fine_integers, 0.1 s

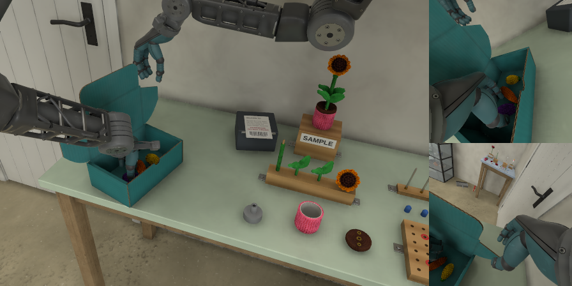R 430 95 998, -17 0 -99, 83 54 -14, 39, tips 15 20 124, 21 74 126, 4 74 125, -12 75 122. L 266 203 819, 0 1 -100, -96 27 1, 40, tips 15 -19 125, 21 -74 126, 4 -74 125, -13 -75 121. Base. Camera -440 314 1452, 71 -35 -61, -40 -91 5
43033,9527,99837,-14345,-26232,1157,3905,1535,1997,12431,2097,7381,12562,408,7422,12501,-1241,7489,12176,26642,20276,81946,-18924,25018,165,3990,1514,-1911,12460,2099,-7359,12590,350,-7443,12541,-1273,-7496,12146,0,0,0

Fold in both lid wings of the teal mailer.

43032,9541,99840,-14345,-26232,1160,3938,1547,1964,12436,2094,7399,12565,406,7347,12471,-1244,7504,12173,26582,20306,86076,-18979,24984,158,3980,1532,-1937,12455,2097,-7371,12590,355,-7393,12537,-1277,-7502,12142,-11,-7,1
